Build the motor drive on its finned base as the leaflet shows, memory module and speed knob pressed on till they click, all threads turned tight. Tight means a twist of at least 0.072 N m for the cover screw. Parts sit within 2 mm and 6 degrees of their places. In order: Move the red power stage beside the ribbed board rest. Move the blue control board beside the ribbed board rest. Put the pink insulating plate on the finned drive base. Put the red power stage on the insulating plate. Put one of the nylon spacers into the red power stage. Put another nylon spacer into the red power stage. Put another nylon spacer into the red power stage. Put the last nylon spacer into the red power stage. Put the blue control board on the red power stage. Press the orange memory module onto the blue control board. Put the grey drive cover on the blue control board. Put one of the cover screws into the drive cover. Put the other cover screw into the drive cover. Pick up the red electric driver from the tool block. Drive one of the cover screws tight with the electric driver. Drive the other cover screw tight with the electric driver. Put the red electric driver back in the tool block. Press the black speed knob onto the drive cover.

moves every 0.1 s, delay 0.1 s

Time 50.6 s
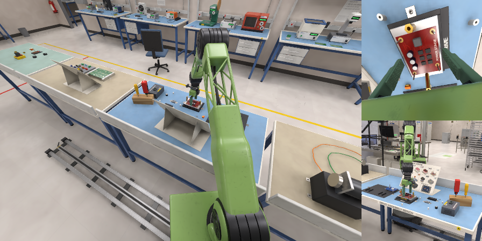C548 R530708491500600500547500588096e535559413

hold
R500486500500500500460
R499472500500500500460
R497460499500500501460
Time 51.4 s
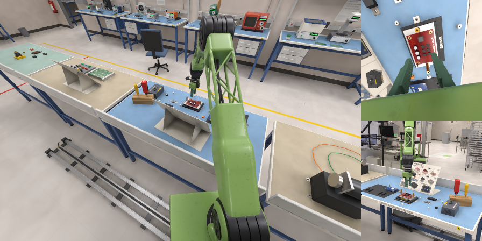C548 R526688491496600502547500588038e535546405

R468491499506501512500
R463496499507500514500
R462501500508500514500
R467509499507500512500
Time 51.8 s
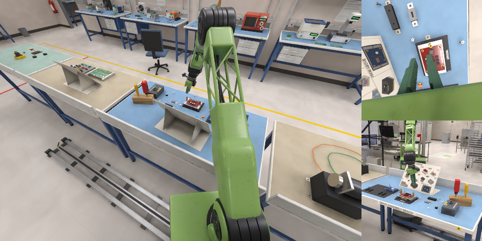C548 R512683490479597511548500588022e533541401

R473517499505500510500
R480530500504500508500
R487540500503500505500
R493544500501500503500
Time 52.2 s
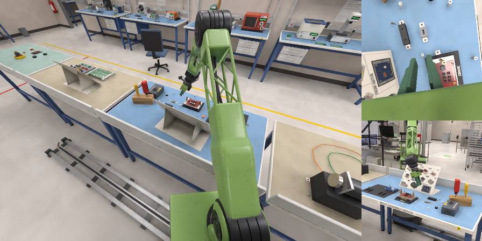C548 R500690490465592519548500588022e530544404

R498542500
R500534500
R500524500
R500512500
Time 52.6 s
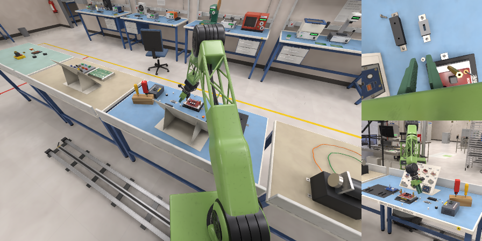C548 R498708490463591520548501588022e529557411

hold
hold
hold
R500513499
